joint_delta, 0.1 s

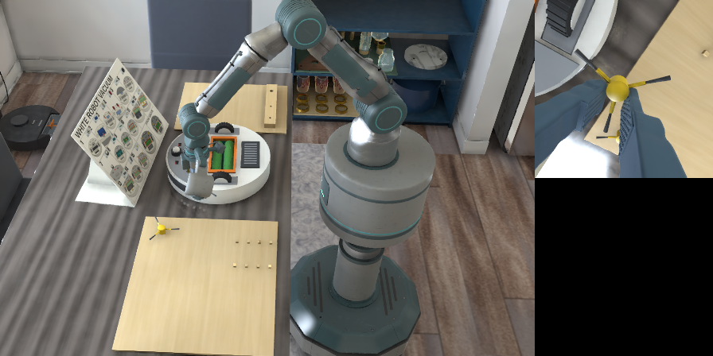R joints -19 36 102 3 43 1, 533 183 873, -1 2 -100, -27 96 3, 20. Torso joints 129. Base. Camera 337 1475 2103, 0 -74 -67, -100 -2 2

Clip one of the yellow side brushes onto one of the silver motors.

R563509477487519217480 B500500500
